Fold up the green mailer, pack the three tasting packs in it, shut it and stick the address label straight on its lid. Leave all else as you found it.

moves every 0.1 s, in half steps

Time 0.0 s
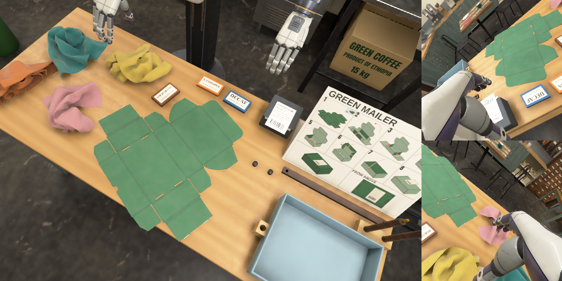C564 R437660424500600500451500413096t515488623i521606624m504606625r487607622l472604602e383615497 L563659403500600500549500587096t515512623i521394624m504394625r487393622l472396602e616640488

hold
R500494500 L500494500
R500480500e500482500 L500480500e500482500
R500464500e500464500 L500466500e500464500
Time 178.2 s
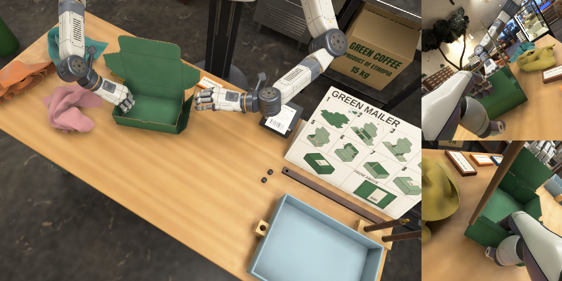C564 R432717392501600507599500485007t515540624i520560624m504563624r487561621l473566609e401644464 L508696380445583512582556488058t515490624i521417626m504417625r487416622l473417611e612668424

L439496507501500509500
Ri500497499m500499499 L439500507500500507500
L439508507501500506500
Rm500501500 L439514507502500508500
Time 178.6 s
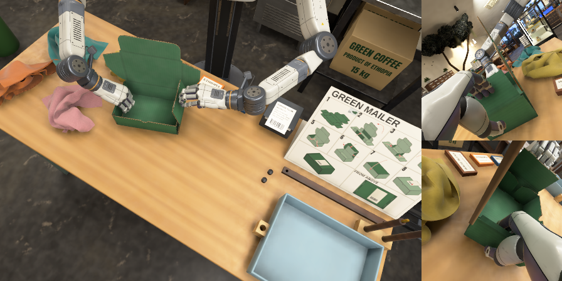C564 R432717392501600507599500485006t515540624i520560624m504562624r487561621l473566609e401644464 L495696382441579512579561488058t515490624i521417626m504417625r487416622l473417611e603670423

R501508502 L441522507501500506500t500501500i500499500m500499500r500499500
L452532506i500498500
L462540507500498496500
L476538503498498485500m500497501e480488491
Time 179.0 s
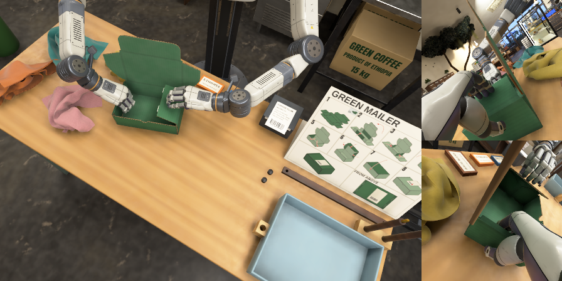C564 R432717392501600507599500485007t515540624i520560624m504563624r487561621l473566609e401644464 L485701383439578513577562489059t515490624i521416626m504417625r487415622l473417611e594674423

L487530501496500474500t500499500m500499501r500502500l499498498
Rm500499500 L492520498495500468500t500494500i500502500m500502500r500506500l499502498
L491516501495500465500t500492500i500503500m500504500
L493516500495500465500i500503500
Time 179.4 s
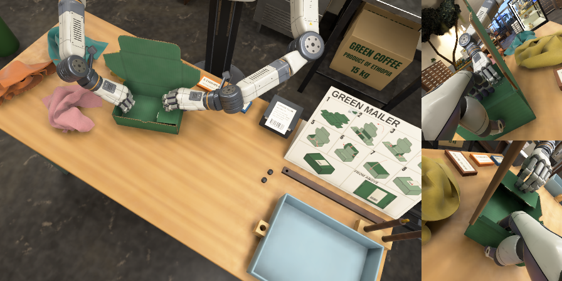C564 R432717392501600507599500485007t515540624i520560624m504563624r487561621l473566609e401644464 L483706384454588510587547487056t515487624i521417626m504416625r487419622l473419609e591666419

L497518499496500467500t500494500i500504500m500504500r500503500l500502500
Rm500501500 L499518498497500472500t500494500i500504500m500504500r500504500l500503500
L499516498497500476500t500495499i500504499m500505499r500504500l500504500
L500514500496500479500t500495499i500504499m500505499r500501500l500504500
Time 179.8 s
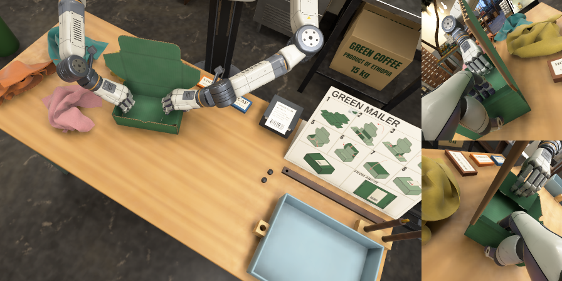C564 R432717392501600507599500485006t515540624i520560624m504562624r487561621l473566609e401644464 L483709384474596508595527486045t515481625i521421626m504421625r488423622l472422609e586658416

L500514500498500480500t500495499i500504500m500504500r500501500l500504500e480470491
L502514499499500482500r500502500
L503512498498500485500t500496500i500503500m500503501r500501500l500502500
L503510498497500488500i500503500m500503500r500501500l500502500
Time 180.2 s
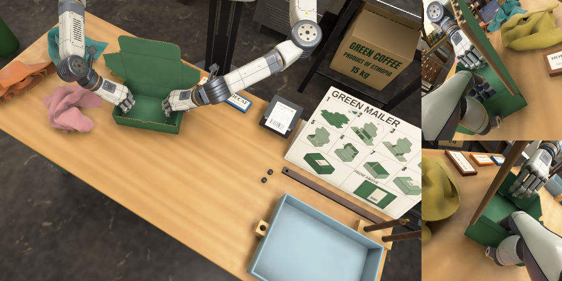C564 R432717392501600507599500485007t515540624i520560624m504563624r487561621l473566609e401644464 L484712384487599506598514486037t515477624i521425625m504425625r488425622l472426609e582653414

L503510498498500489500t500497500i500504500m500503500r500501500l500503500
L504508500499500491500t500496500m500503500l500503500
L506508499499500491500i500503500m500503500l500503500
L506506499499502491500t500497500i500503500m500503500r500501500l500503500
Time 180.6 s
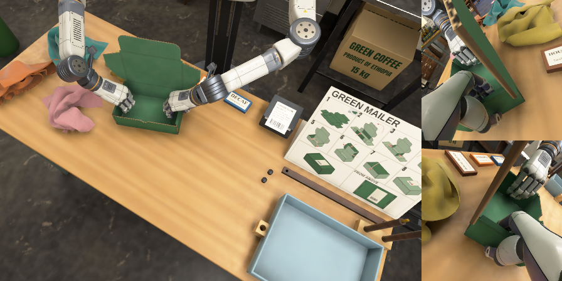C564 R432717392501600507599500485007t515540624i520560624m504563624r487561621l473566609e401644464 L485713383494600504599507486030t515473624i521428625m504428625r488426622l472429609e581651414

L503506498500500488500t500496499i500504499m500504500l500503500
L502506499499500487500t500495499i500505499m500504500r500501500
L503506498498500485500t500494498i500505499m500504499r500501500l500502500
L503504498498500485500t501494499i500505500r500502500
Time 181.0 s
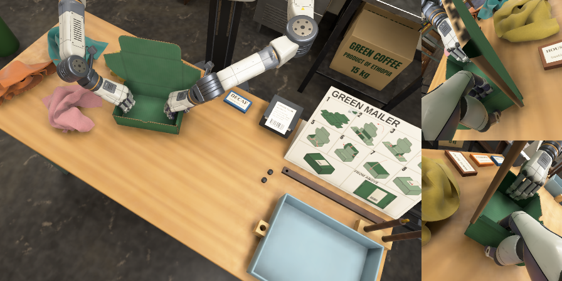C564 R432717392501600507599500485006t515541624i520561625m504563624r487561621l473566609e401644464 L486714383503600503599497485023t515469623i521431625m504431625r488428622l472433609e578648414

L505506497498500485500t501494498i500506499m500504499
Lt501493498r500502500
Lt501492498i500507499m500505500r500502500
L505506497501500497500t501491497m500505499
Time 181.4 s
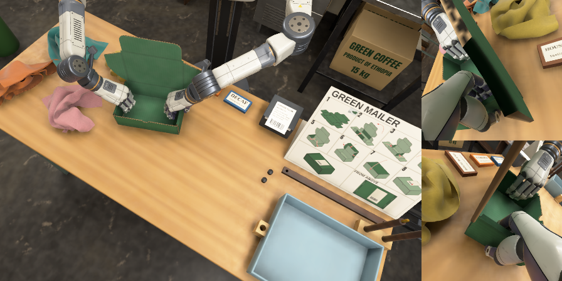C564 R432717392502600507599499486006t515541624i520561625m504563624r487562621l473566609e401644464 L487714383509600502599491485022t515468623i521432625m504431625r488430622l472433609e575646414

Lt501490497i500508498r500502500
Lt501489497m500506499r500502499
Lt501488496i499508498r500503499
Lt501487496i499509498m500506499
Lt501486495r500501500
Rt500505498m500499500 Lt502485495i500510498r500501500
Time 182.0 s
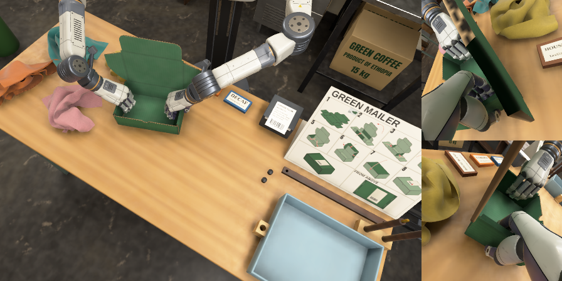C564 R432717392502600507599499486006t515541624i520561625m504563624r487562621l473566609e401644464 L487714383510600502598491485021t515468623i520433625m504432625r488432621l472433609e575646414

Lt502484494m500507498
L505506497500500500500t501492498i500505499m500503499
L506508499499500503500t500501500i499500500m500501500r500500499
L508508498501500506500t500502500i500499500m500499500r500499500l500498500
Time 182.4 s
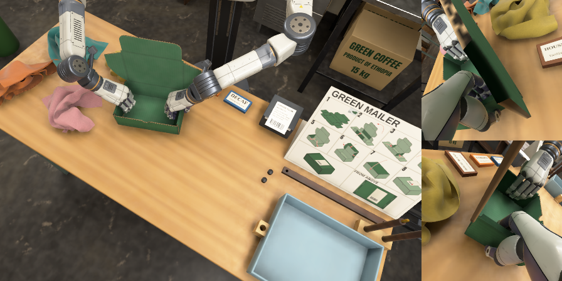C564 R432717392502600507599499486006t515541623i520561625m504563624r487562621l473566609e401644464 L487714383508600502599493485022t515469623i520431625m504431625r487431621l472433609e576647414

L508508498502500508500m500499500r500499500
L508510498502500508500
L508510498502500508500
L506510499501500506500
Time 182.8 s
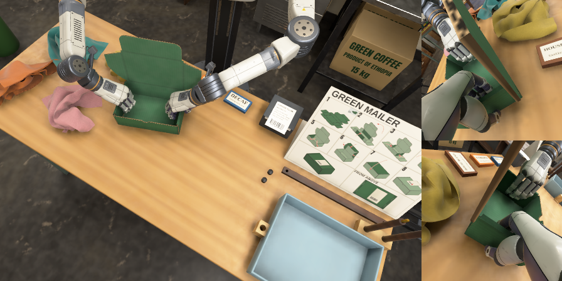C564 R432717392502600507599499486006t515541623i520561625m504563624r487562621l473566609e401644464 L487714383501600503599500485025t515469623i521429625m504429625r487430621l472432609e579649414

L506508499
hold
Li499503499m500502500
Lt500500501i500499500m500499500r500499500l501505500
hold
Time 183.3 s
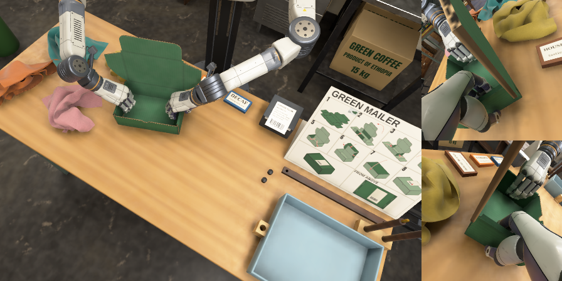C564 R432717392502600507599499486006t515541623i520561625m504563624r487562621l473566609e401644464 L488714383500600503599500485027t515470623i520428625m504428625r487429621l472433609e580650414

Ri500497499 Lt500500501l500505500
Lt500498501i500499501m500499501l500499500
hold
Lt500497500l501500500
Lt500496500r500500501
Lt500496500l500501500
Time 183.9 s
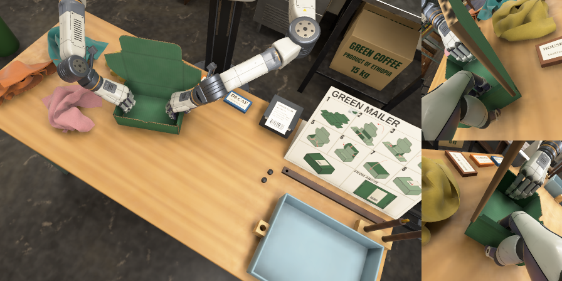C564 R432717392502600507599499486006t515541623i520562625m504563624r487562621l473566609e401644464 L488715383500600503599500485025t515466624i521426626m504426626r487427622l473432609e580650414

Lt500496500i500501499
Lt500496500r500500499
Lt500494498i500507499m500503499r500503499l500499500
Lt502482492i500514497m500507498r500504499
Lt503471485i500520495m500510497l500501500
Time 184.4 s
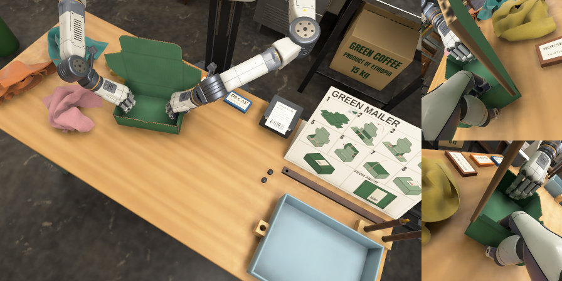C564 R432717392502600507599499486006t515541623i520562625m504563624r487562621l473566609e401644464 L488715383501600503599500485021t515463624i521427625m504427625r487428622l472431609e580650414

Lt504469484i500520495m500511497r501505499l500502499
Ri500497500m500498499r501497499
Lm500507498r500504499
Lm500506498r500503500
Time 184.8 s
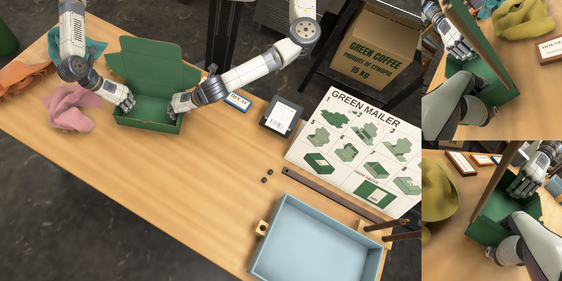C564 R432717392501600507599500486006t515541623i521561625m504562624r488561621l473566609e401644464 L489715383501600503599500485010t516458622i521434625m504433624r488432621l472433608e581650414

Rt501506498m500499500r500498499 Lt503474487i499514496r500503500l500501501
Rt501507498
Rm500501501 Li499513496m501504499r500502500l500501500
Lr500503500l500502500
Lt502484492i499510497m500503499r500502500l500501500
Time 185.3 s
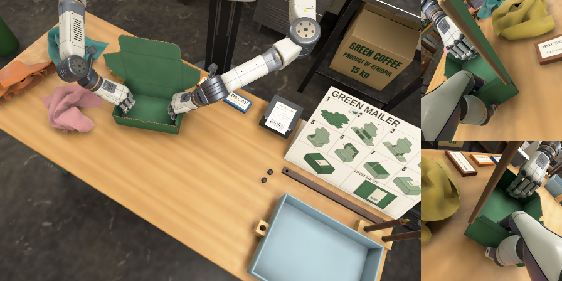C564 R432717392501600507599500485006t515540624i521560625m504562624r488560621l473566609e401644465 L489715383501600504599500485004t516455621i521436624m504435623r488435621l472435609e581650414

L494500501t501495498i500503499m499501500r500500499l500500501
L494502501t500501500i500498500m499498500r500498500l500498500
Lt500502500i500497500m500497500r500497500l500497500
L494504501r500498500
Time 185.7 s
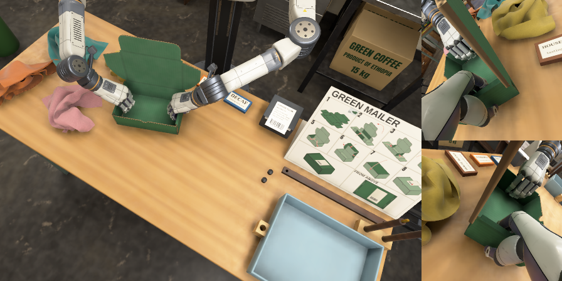C564 R432717392501600507599500485006t515540624i521561625m504562624r488561621l473566609e401644465 L489716383501600503599500485010t515458622i521434624m504433623r488433621l473432609e580650414

Li500499500m501500500r500502500l500498500
L497504499i500503500m500504500
Lt500503501i500500501m500501501r500499501l500502500
Lt500508502i500501501m500501502r500503501l500505500
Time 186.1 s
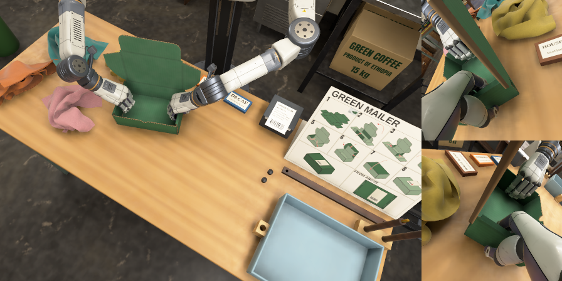C564 R432717392501600507599500485006t515540624i521561625m504562624r488561621l473566609e401644465 L488716383501600504599500485012t515461623i521434625m504434624r488434621l473432609e580651414

Rm500500499r500499500 Li500502501m500502502r500504500l500505500
Li500504500m500503501r500505500l500506500
Rm500500501 Lt500503501i500505500m500505500r500505500l500506500
Li500505500m500505500r500505500l500506500
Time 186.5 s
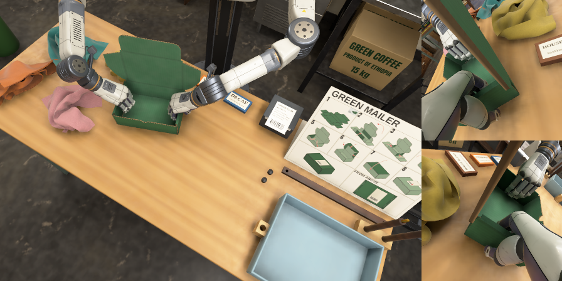C564 R432717392501600507599500485006t515540624i521561625m504562624r488561621l473566609e401644465 L488716383501600504599500485015t515468624i521438625m504438625r488439622l472440610e580651414

Li500505500m500505500r500499500
Li500505500m500505500r500498500l500500499
Lt500498500i500501500m500501500r500501500l500502499
Lt501489497i500505498m500502498r500502499
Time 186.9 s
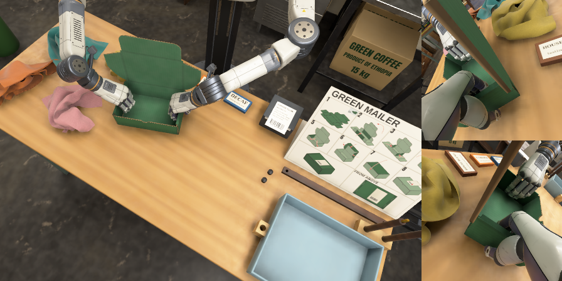C564 R432717392502600507599499486006t515540624i521561625m504562624r488561621l473566609e401644465 L488716383501600504599500485012t515468625i521441626m504441626r488439622l472441609e580651414

Ri500497499m500499499r500498499 Lt502477492i499511495m500505497r500504499l500501500
Lt504469485i499517492m501509495r500504498l501501500
Lt504472486i499517493m501509496l501502500
Lt504472486i500518492m501510496
Ll500503499
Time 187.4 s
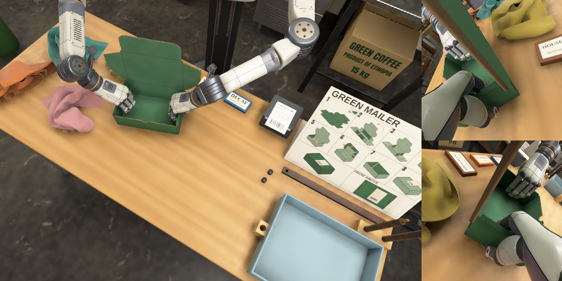C564 R432717392502600507599499486006t515541624i521561625m504562624r487561621l473566609e401644464 L488716383501600503599500485004t516461623i521442625m505442625r487441621l473442609e580651414

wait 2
Rt501505499i500498500r500499500
Rt500501500i500499500
Rt500499500i500501500m500501500r500501500l500501500
Rt500498500i500503500m500502500r500502500
Rm500502500l500498500
Ri500502500
R498502501r500499500
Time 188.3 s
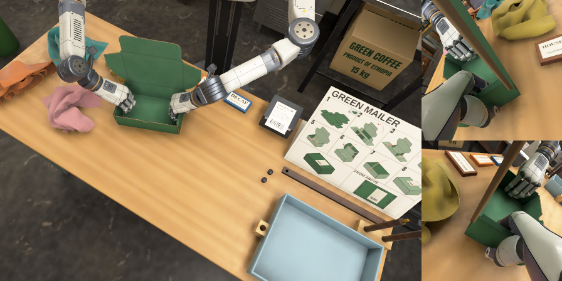C564 R432717392502600507599499486010t515539624i521562625m504564623r487563621l473565609e401644464 L488716383501600503599500485003t517461623i524443625m505442625r487442621l473443609e580651414

R500478500498500501500i500502501r500498500
R502450499m500501501
R502434499
R503432501498500501500i500499500
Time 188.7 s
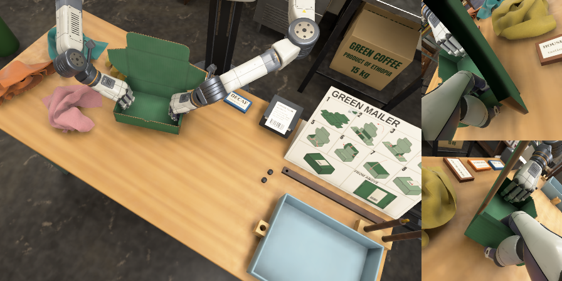C564 R433709392501600506599500486011t515539624i521565626m504565624r487563622l473564609e400641466 L488716383500600503599500485004t517462623i524443625m505442625r487442620l473444609e580651414

R504432500i500497500m500497500r500497499
R502438499t500502501i500494500m500497501r500499500l500501500
R496462498i500499500m500497501
R495482499497502499500t500503500m500502500 L504506500
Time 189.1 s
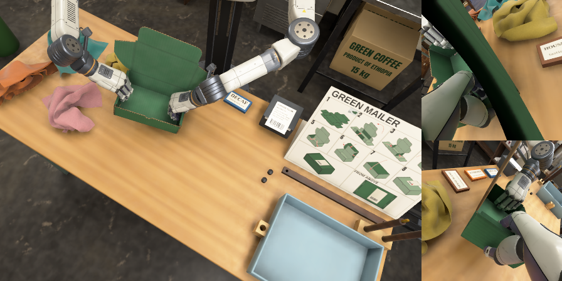C564 R434698392500600506599501486009t515540625i521564626m504564626r487564622l473566609e399638467 L487715383499600504599501485004t517462623i524443625m505442625r487442620l473444608e580651414

R493494500t500503498i500493498m500498499l500501500
R490494499499502498500t501514494i500487496m500494497r501496499l500499500
R490494499t503524488i499480494m501490497r501494498l500499500
R490496499t504530484i499477492m501489496r501493498l500498500 Lt502471485i495518492r501502500
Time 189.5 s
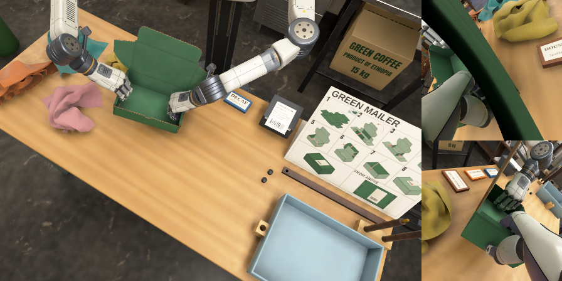C564 R433698392500600506599501486004t515544623i521563626m504563625r488564622l473567609e399638468 L487715383499600504599501485004t517462623i524443625m505442625r487442620l473444608e580651414

R493508500t504528485e498494501
R493518500l500498500e498500501 Le499494498
R493520500i498478491l500498500 Li502516494r500503499l501500500
R493518500
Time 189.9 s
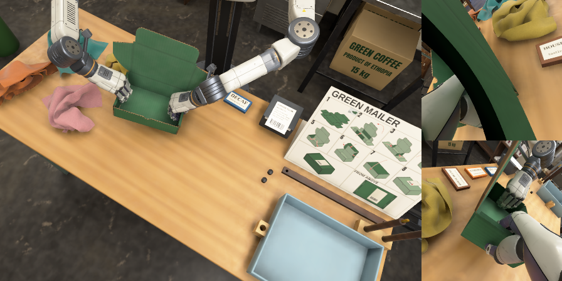C564 R433701391500600505599500486003t516545623i521563626m504563625r488563622l473566609e399638467 L487716383500600503599501484004t514462623i517443624m504442625r488442621l472444609e580650414

R496516500
R496512500
R496508500
hold
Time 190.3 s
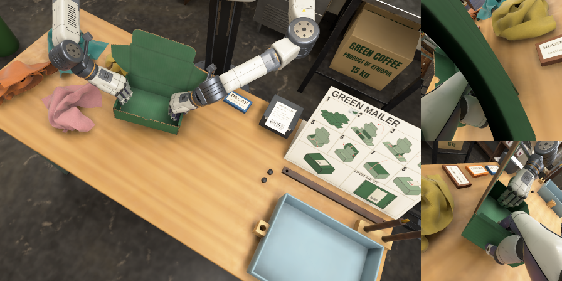C564 R433703391501600505599500486003t515544623i520562626m504563625r488563622l473565609e399639467 L488716383500600503599500484004t514461623i519443625m505442625r488442621l473444609e580650414

hold
R497504499
R500520500
R500536500
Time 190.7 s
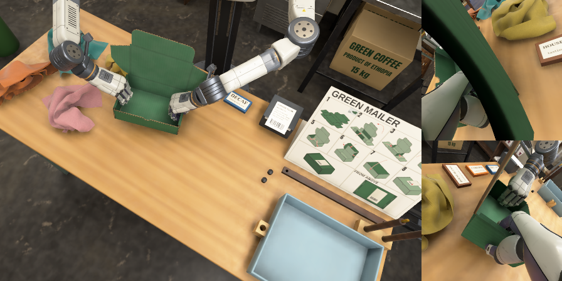C564 R433705391501600505599500486003t515544623i520562626m504562625r488562622l473565609e399640467 L488716383500600503599500484004t514461623i519443625m505442625r488442621l473443609e580650414

R502544499
R503544498
R504540500
R504532500t505531483i500481493m500493497l500499500
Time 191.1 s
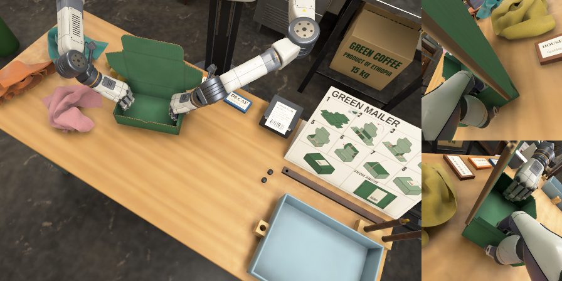C564 R433713391501600505599500485003t515542624i520560625m504561625r488561622l473565609e400643466 L488716383501600504599500485004t514461623i519443625m505442625r488442621l473443609e580650414

R504530500
R503536501
R503538501 Lt505472486m500508496r501504499l500502499
hold
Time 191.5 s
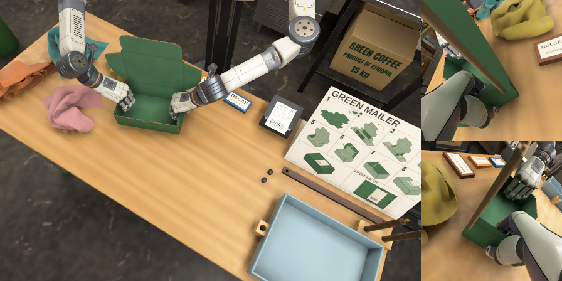C564 R433714391502600504599499485003t515541624i519559625m504560624r488560621l473564609e401644466 L489716384501600503599500485004t514461623i519443625m504442625r488442621l472442609e580650414

hold
R503526501e502500496 L495512496
R504516502e500496500 L495520496
R505508501503502501500e498496501 L496528498
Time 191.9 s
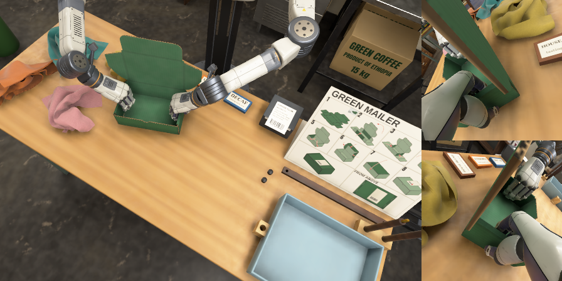C564 R433714391501600504599500485003t514541624i519559625m504560624r488560621l473564609e400643466 L488717383500600503599500485003t515462623i519444625m504443624r488443621l473443608e580651414

R507500500t504525488i501486495m500495498l500499500 L498536497
R507500500t501509497i500495498m500498499r500499500l500499500 L498536497t504471485i501516493r500503499l500500501
Rt500499500i500501500m500501500r500501500l500501500
Rt500498500i499504500m500503500r500504500l500504500
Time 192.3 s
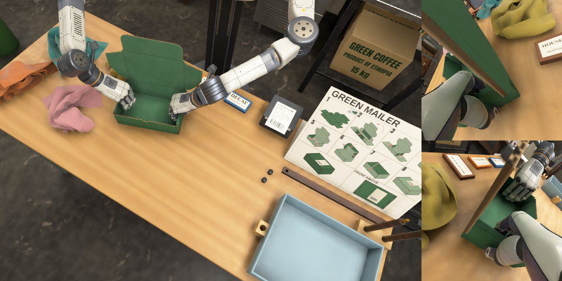C564 R434714392501600505599500484008t514537625i520560625m504560624r488560621l473564609e400643466 L488717383500600503599500485003t515463623i521445624m504444624r488443621l473442609e579651414

Rt501497499i499506500m500506500r500506500l500506500 L501534497l500502500
Rt501486499i500513500m500514501r500510500l500511500
Rt502485499i501513500m500514501l500506500
R497504495i502511500m500509501
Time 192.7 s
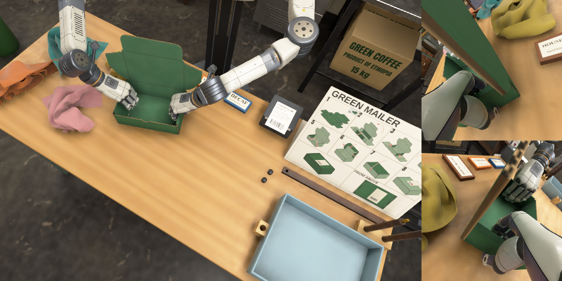C564 R434713392501600505599500484032t515526624i519572625m504573625r488570621l473573609e400643466 L488717383500600503599501485003t515463622i521445624m504444624r488443621l473443610e579651414

Rt500497500i502503500m500499500
Ri501496500m500495500l499500500
Ri500494500
Rm500497500
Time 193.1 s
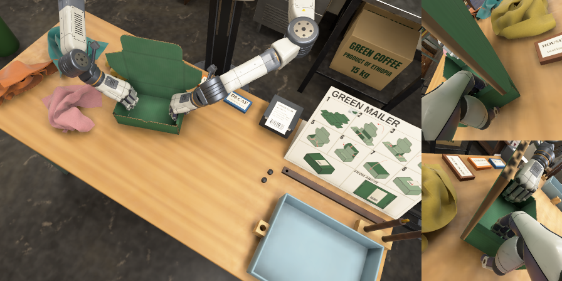C564 R434713392501600505599500484035t515522624i521572625m504572625r488571621l472573609e400643466 L488717383500600503599501485003t515463622i521445624m504444624r488443621l473443610e579651414

hold
Ri500498500m500498500
Rm500498500
Ri500498500m500498500
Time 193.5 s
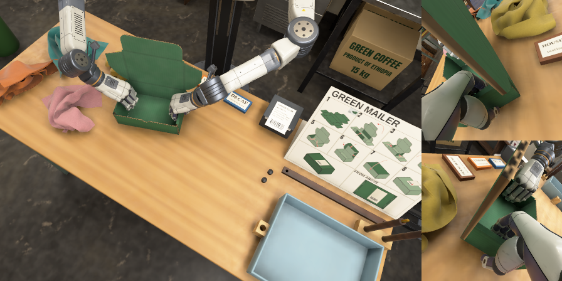C564 R434713392501600505599500484034t515522624i521571626m504571626r488571621l472573609e400643466 L488717383500600503599501485003t515463622i521445624m504444624r488443621l473443610e579651414

Rm500498499
hold
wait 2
Rm501498500
R495508491
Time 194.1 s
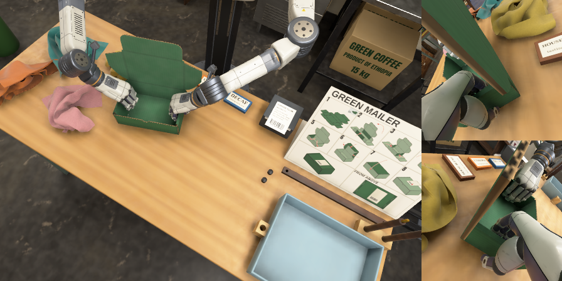C564 R434713392501600505599500484033t515523624i521571626m504570625r488571621l472573609e400643466 L488717383500600503599501485003t515463622i521445624m504444624r488443621l473443610e579651414

R494510490
hold
R496506493i500499499
hold
Ri500500499m499500500
Ri500500501 L501532497
L501520497
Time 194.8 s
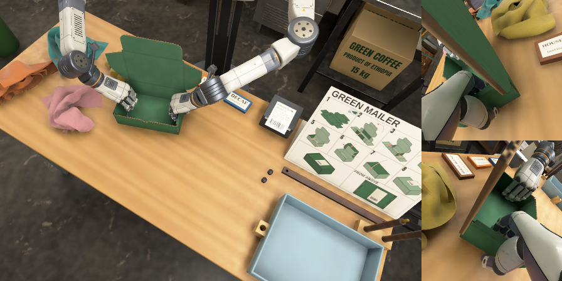C564 R434714392501600505599500484033t515523624i521570625m504570625r488571621l472573609e401643466 L488717383500600503599501485003t515463622i521445624m504444624r488443621l473443610e579651414

L501508497t503477490i499511495m500505498r500502499
R492504498 L502506496502500499500t501492497i500504498m500502499r500501500l500501500
R489502502i500500499 L505504497t500501500i500499500m500499500r500499500l500499500
R488500503m500500499 L508504498502500499500t500503500i500498500m500497500r500497500l500498500
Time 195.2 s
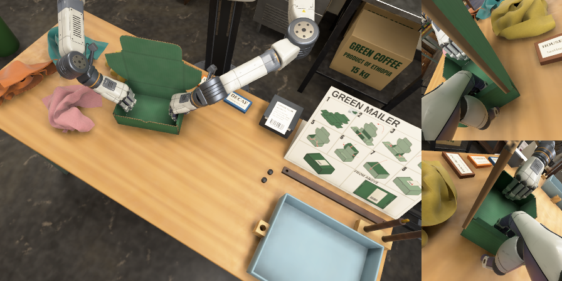C564 R432714391501600505599500484033t515523624i521571626m504570626r488571621l472573609e400643466 L488717383500600504599500484006t516463623i521443624m504442624r488442621l473443610e580651414

R490500503500502500500 L510504497502502499500t500505500i500496500m500496500r500496500l500496500
R490500503 L509502495l499496500
R489500504 L507502496r500498500l500497500
R486502504i500498500m500498500 L510502497502500499500m500500499l500498500
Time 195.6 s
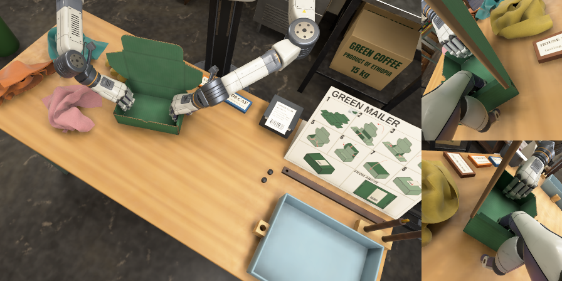C564 R431714392501600505599500484035t515523624i521572625m504572625r488572622l472573609e400643467 L489717383501600505599500483015t515468623i521438625m504438625r488438621l473438610e580651414

R485502502m500497500 L512502497
R485502502i500496500r500498500 L517504497i500503499l500500499
R482502501m500495499 L519506496m500503499r501502499
R483508503i500494499r500496499 L516510495i500506498m500505498
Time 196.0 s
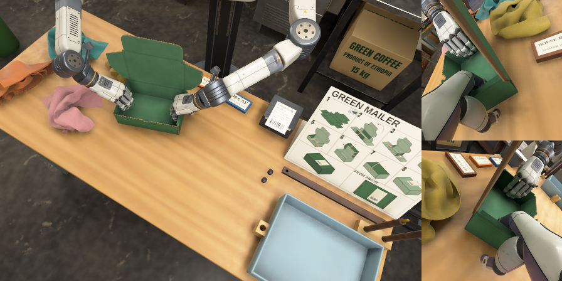C564 R429714392502600505599499484038t515523624i521575626m504575626r488575622l472575609e400643467 L491717383500600505598501483019t516468622i521434625m504434625r488434622l473435609e581651414

R485514502i500492499m501492498r500494499l501498500 L513514494i500508498r501505498l500503500
R487516501i500490498m501491497r500493499 L513518494i499509498m501507498l500504500
R487520501m501490497r500493499l501497500 L513522494i499510498m501508498r500506498l500504500
R485526502i499489498m500490497r500492499 L513528494i499510498m500508498r500506498l501504499
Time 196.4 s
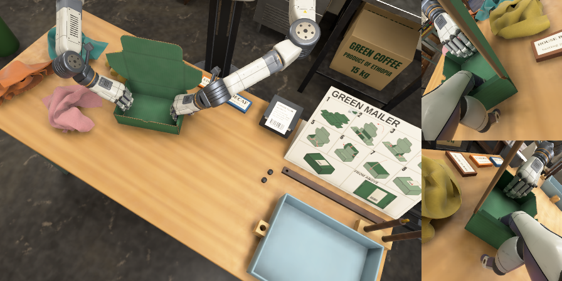C564 R430715392502600504599498484037t515523624i521574626m504574626r487574622l473574609e400644467 L490717383500600505598501482019t516468623i521435625m505435625r489435621l473435610e581652414

R483528503m500490498 L516530495i500511497m500508497r500506498l501504499
R483526503i499489498r500493499 L517530494m500508498r500506499l500504499
Rm500490498 Li500510497m500508498
Rl499499500 Li499510497l500503500
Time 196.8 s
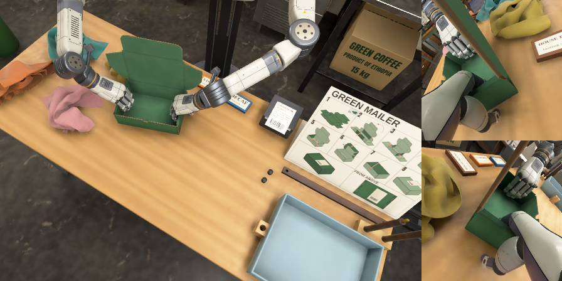C564 R430716392503600503599498485035t515523624i521572625m504572625r487572622l473573609e400645467 L490717383498600505598503482016t516468623i521438624m505438624r488438621l473438609e581653415

Ri500489498m500490498r500493498 Li499510497
R482520501t500503501i500496500m500496500r501496499 L517528494t499500502i500502500m500501501r499500501l500501500
R491514501t500506499i500496499m500498500r501498500l500499500 L510526494i500498501m500498501r499498501l500500499
R501508497503504505500t501515496i500492498m500496499r501498500 L504524495t500499501i500497501l500500499
R509502492499504503500t502523492i500487497m501493498r500497499l500498500 L495522496t500496500m499498501r500499500l500501500
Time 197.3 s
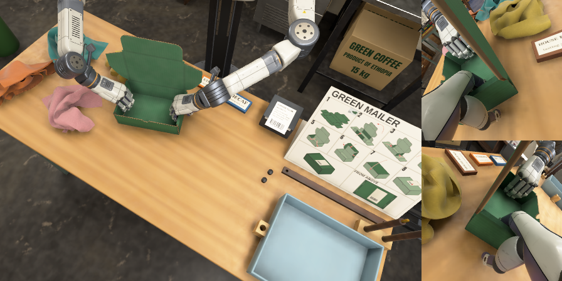C564 R431716392502600504599499484027t515529623i521571625m504571625r488571622l472572609e400645467 L490717383499600505598502483016t515468624i521438624m505437624r487436622l473437609e580653415

R513496487491502501500t502521493i500487497r500496499 L489520497t500495500m499497502l500499501
R508496479480502498500t502515494i499488497m500495498r500497499l500498500e490492515 L492520498
R503498475470502497500 Lt500496500l500499500e490498499
R503498477464502498500t501512495i499489497m500494499r500498500l500498500 Lt500499500i500494502m500496502l500501500
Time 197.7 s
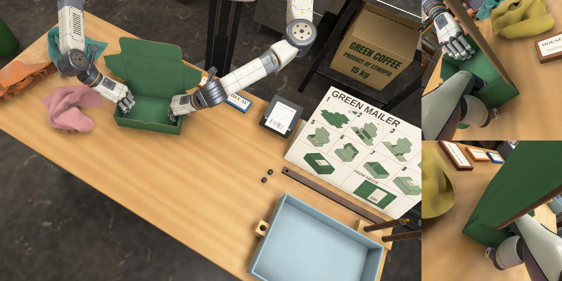C564 R432716389502600491598497482006t516543619i521562623m504565623r488567620l472570609e398644470 L488718383500600505599501483009t515464625i521441623m504440623r488436621l473436610e579652414

R503496482461502498500t501512496i500491498m500495500 Lt501487495i500501500m500499501r500501500
R502496485462502499500t502511496 Lt503475489i500507498m500502500r500503499l500502500
R500496484462502499500t502509497i500494498l500499500 Lt504467483i500512496m500505499r500504499l500503499
R499498487462502499500t502506498i500496499m500496499 L499518503501502497500
